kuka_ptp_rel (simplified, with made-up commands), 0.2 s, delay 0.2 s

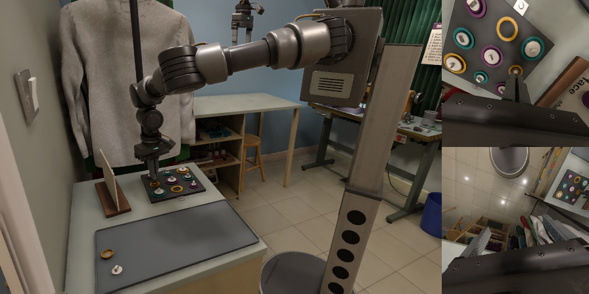R joints 153 -4 -135 100 -27 54 -160, 457 -25 488, 0 0 -100, 0 100 0, 110. L joints 74 48 -99 73 -67 -4 104, 539 445 57, 0 0 -100, 20 98 0, 4. Torso joints 899. Base. Camera -74 1021 504, 47 -80 -38, -85 -52 3

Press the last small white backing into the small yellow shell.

R: PTP_REL {A1 0.02, A2 -0.05, A3 0.05, A4 -0.02, A5 -0.01, A6 0.02, A7 0.05}
L: PTP_REL {A1 -1.26, A2 -0.65, A3 -0.14, A4 -1.59, A5 1.32, A6 0.00, A7 -0.89}
L: GRIP(0.2)
